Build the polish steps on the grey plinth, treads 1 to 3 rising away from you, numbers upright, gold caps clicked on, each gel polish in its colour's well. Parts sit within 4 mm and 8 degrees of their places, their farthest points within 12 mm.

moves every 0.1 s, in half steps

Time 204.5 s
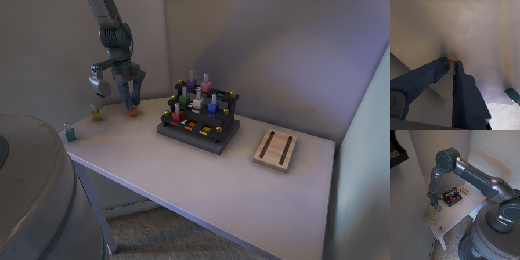C536 R439608435500600500439500421014e433463385

R502494499503502500500
R502478499501508502500
R504456495500516500500
R516426487500536500500
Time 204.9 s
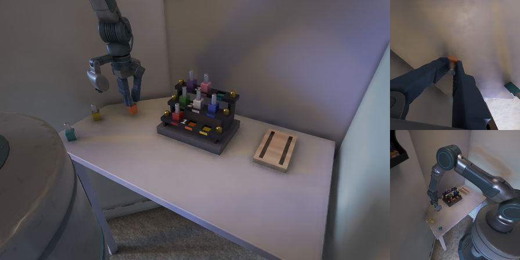C536 R439603434500600501432501426014e433460383

R533406480501554502500
R556408466500564503500
R576424455499566502500
R587444449499564502500
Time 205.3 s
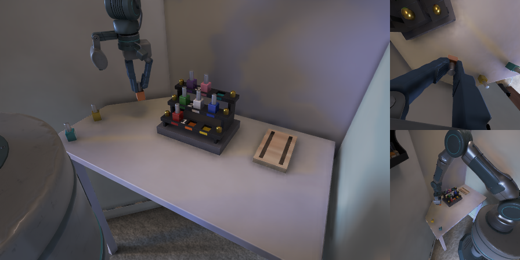C536 R452585427499600502406499465014e440445373

R592458447499560502500
R596468442499556502500
R597468441498554502500
R598470443498554502500
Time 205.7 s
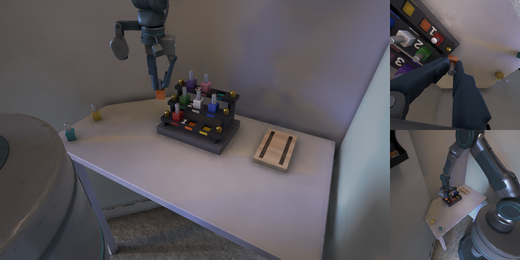C536 R470579417497600503400497501014e451438364

R595470445498554500500
R593472447498554500500
R585478451498550500500
R565504460498536501500
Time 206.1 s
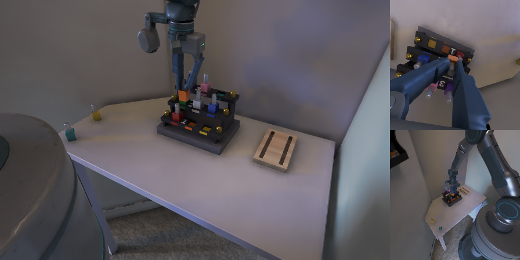C536 R492574405496600503410495543014e462434355

R541534474500524500500
R519566488
R504580498
R497564499
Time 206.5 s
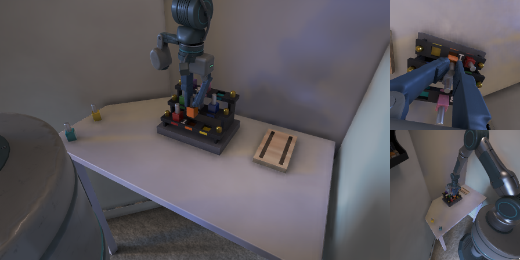C536 R496588403496600502413495549014e469442358

R496536498
R498514497
R498506497
hold
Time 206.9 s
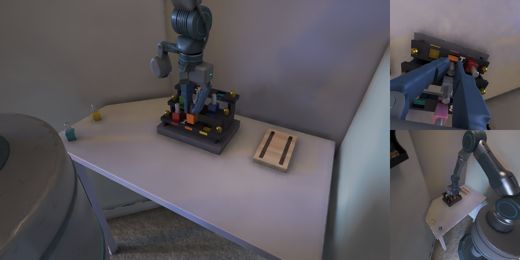C536 R496592402496600503413495549014e471446361

R498498501
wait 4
R497498499
R496498500
hold
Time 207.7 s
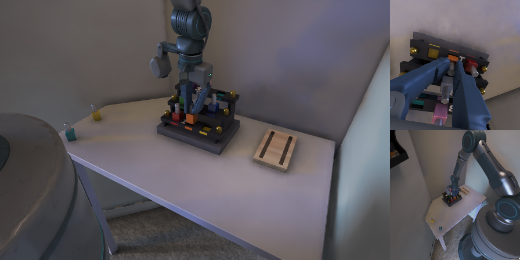C536 R495592403496600503413496549014e470446361

hold
R499496498
hold
R499500498
R497504499
R497508499
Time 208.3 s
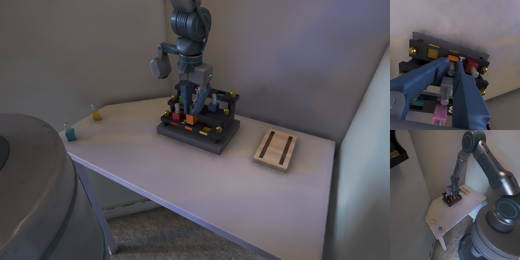C536 R495593403496600503413495549014e471447361

R499508498
R499508498
R499508498
R497510499
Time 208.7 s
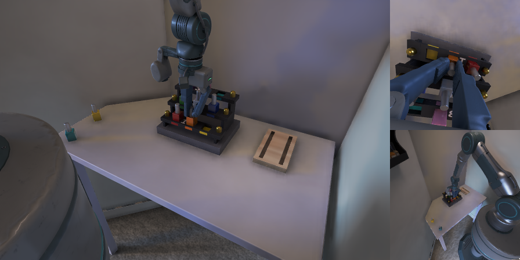C536 R495595403496600503413496549014e471448362

hold
R499498498
hold
hold
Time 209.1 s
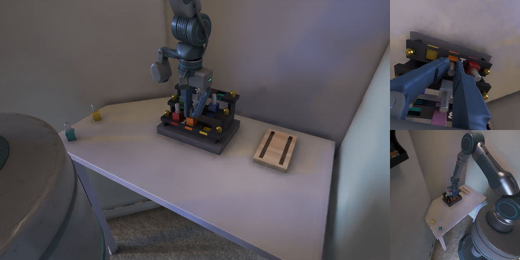C536 R495596403496600503413495549014e471449362

hold
hold
hold
R497498499500500500513
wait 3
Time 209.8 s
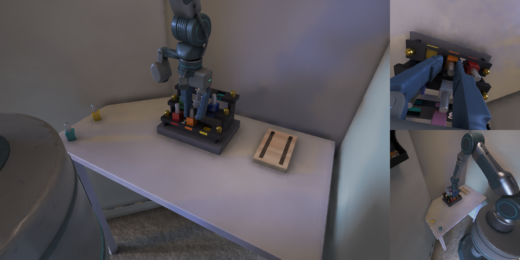C536 R495596403496600503413495549027e471449362

hold
R497488499
R496474500
R493460499
R490454499499502498500
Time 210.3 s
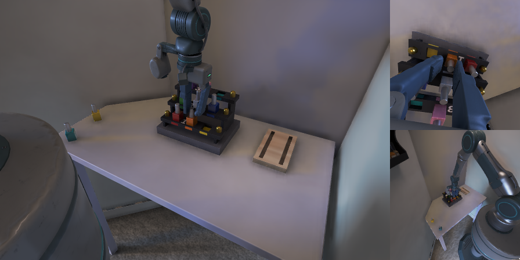C536 R494592403496600503413495549027e470446361

R468460500499508498500
R435472498498516501500
R408486499498518501500
R396494501499520498500
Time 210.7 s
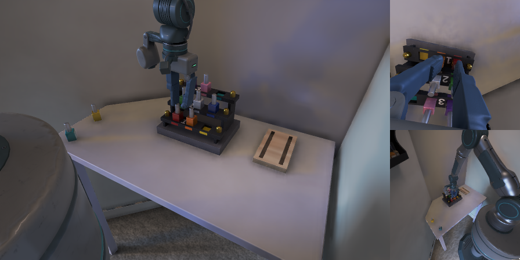C536 R483586403497600502418496557027e462439360

R392500499499520498500
R392502499500520500500
R392504497498518501500
R392504499498518501500
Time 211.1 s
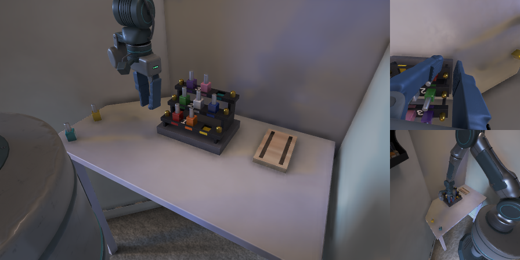C536 R460587403498600502427498568027e448436364

R392504499500520500500
R393504497500520500500
R394504497500520500500
R393504498499520502500
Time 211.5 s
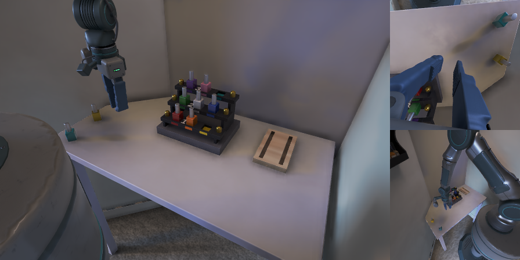C536 R437588403499600501438498578027e433436367

R393504499499518502500
R394504499500518500500
R395508498500520500500
R395510497500520500500
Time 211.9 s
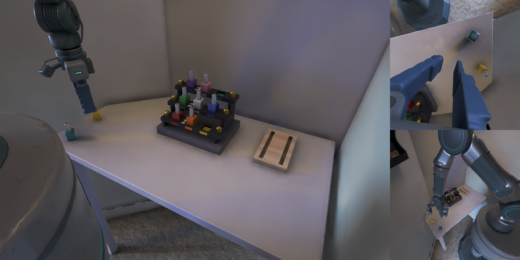C536 R417589403500600501448499585027e417437368

R403518499499518502500
R417528498499516502500
R443532498500512500500
R470526497
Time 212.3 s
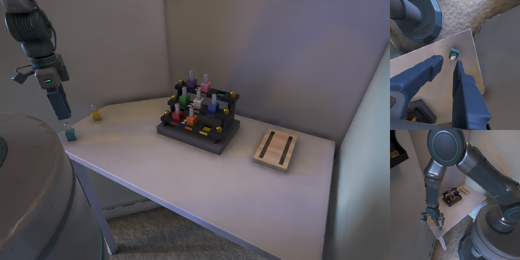C536 R396596403501600500460500592027e404442371

R490516498
R499508497
hold
R501498498
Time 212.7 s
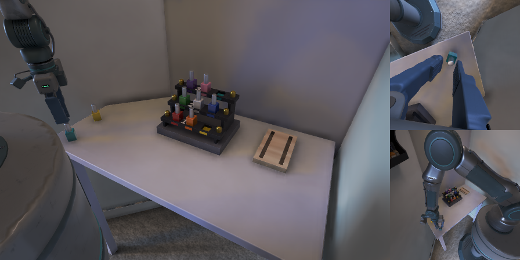C536 R394598403500600500460500592027e402445372

hold
hold
R501498498
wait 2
R503498497
hold
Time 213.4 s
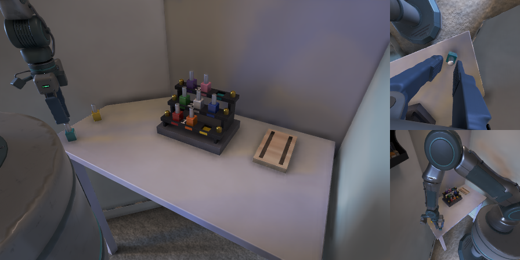C536 R395598403500600500460500592027e402445372

hold
hold
R502510496
R502522496
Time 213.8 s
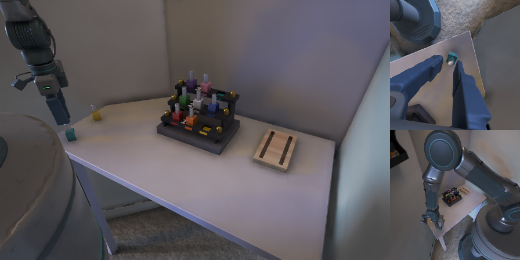C536 R395600403500600500460500592027e402445373

R502534496499500502500
R502538496
R502534495
R502522496
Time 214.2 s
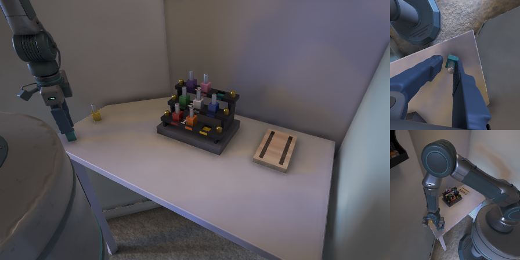C536 R395608402500600500460500592027e402452377

R501508498
hold
hold
R502498496502500501482
hold
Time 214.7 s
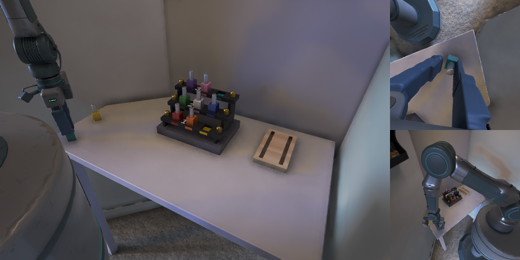C536 R395609403499600500460499592027e402453378

hold
hold
hold
hold
R501494498500500500495
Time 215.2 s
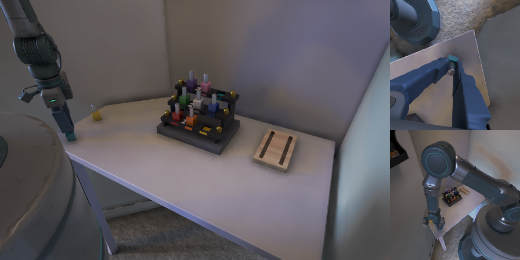C536 R395609402499600501460499592014e402453377

R503480499500498500500
R512462498500496500500
R540444503500490500500
R570434505500486500500
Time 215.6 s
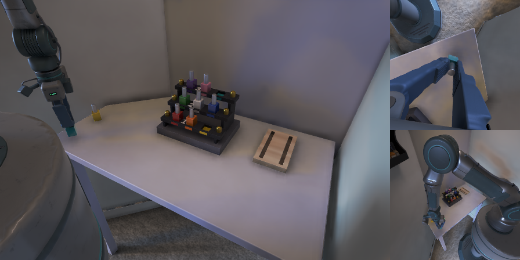C536 R399602403499600501457499590014e405447375

R591436509500484500500
R599446509500484500500
R600456510500484500500
R602458509500486500500
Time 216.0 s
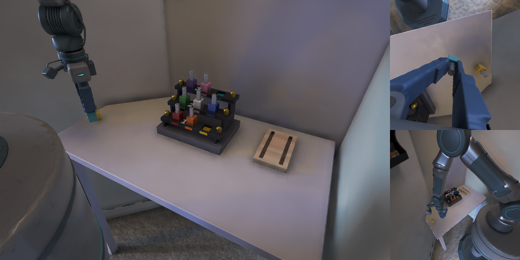C536 R419591405498600501446498584014e421438370

R605458510500486500500
R604458510501486498500
R605458511503484500500
R604458511501484498500
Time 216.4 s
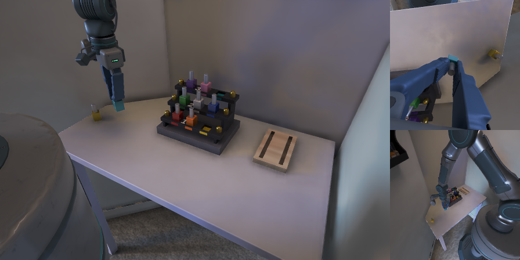C536 R441582408498600502437497578014e435433364

R605458510500486500500
R603460509500486500500
R604460510501486499500
R604458510501484499500
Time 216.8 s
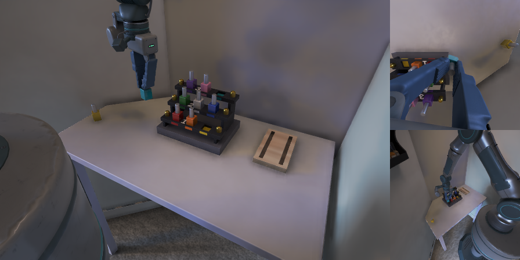C536 R463574410497600502429497571014e447431359

R603458510501484499500
R603458511501486499500
R603460511502486499500
R603460511500486500500
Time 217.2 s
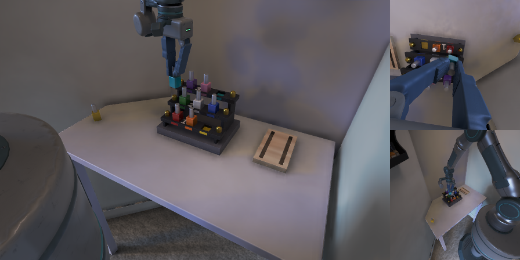C536 R486565413497600502422496562014e457431354

R603462511500484500500
R604466512502484499500
R600488510502484499500
R594512508502484499500
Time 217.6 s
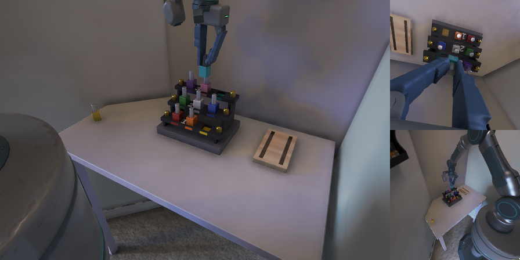C536 R508559415496600502415495552014e467436353

R568544508502490499500
R540564505
R514556501
R502534499
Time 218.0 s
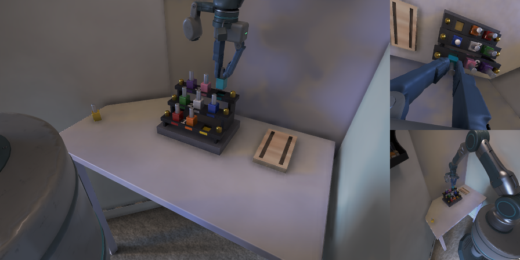C536 R519571417496600503413495548014e475446357

R496514497
R496506497
hold
hold
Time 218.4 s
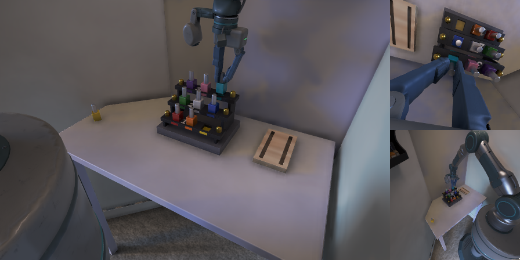C536 R519573417497600503413496549014e476447358

hold
hold
hold
R494496501
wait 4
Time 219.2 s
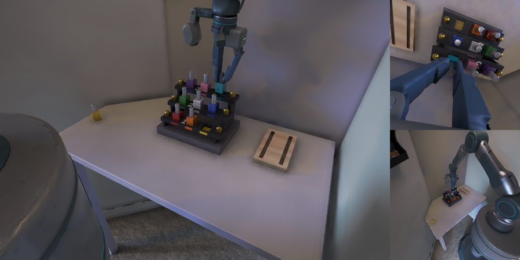C536 R518573417497600503413496549014e476447358

R496502497500498500500
R496506497
R496508497499498498500
R497508499
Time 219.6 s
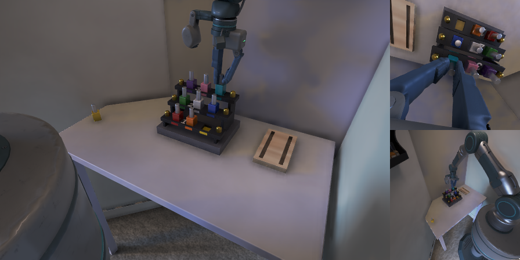C536 R518575417497600503412496547014e476448358

R497510499
R497510499
R497506499
hold
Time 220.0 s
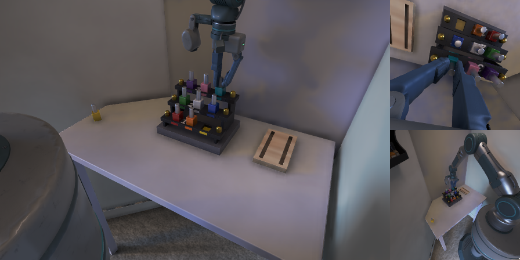C536 R518577417497600502412496547014e476449359

hold
R499500498500500500514
hold
hold
hold
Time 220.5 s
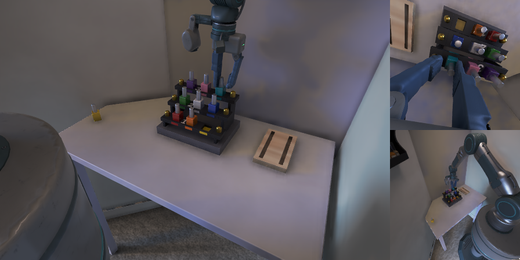C536 R518577417497600502412496547028e476450359

R497498499
hold
R497492499
R494476501
R489458501500498500500
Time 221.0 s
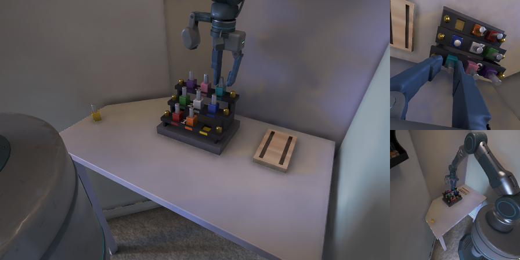C536 R517574417497600502412496547028e476448359

R484442500500494500500
R467444502500488500500
R433460505502480499500
R402484509499474498500
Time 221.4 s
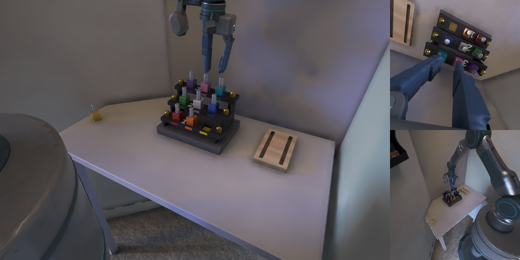C536 R508565418497600503407496537028e469440356

R387504511499472498500
R387516512500474500500
R388518512500476500500
R389518510500478500500
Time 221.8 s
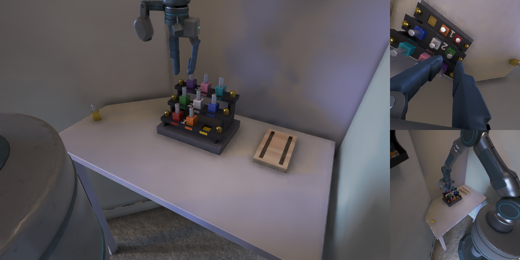C536 R484569421498600502402498519028e458436360

R388520510500478500500
R390520509500476500500
R390520510500476500500
R391520511500476500500
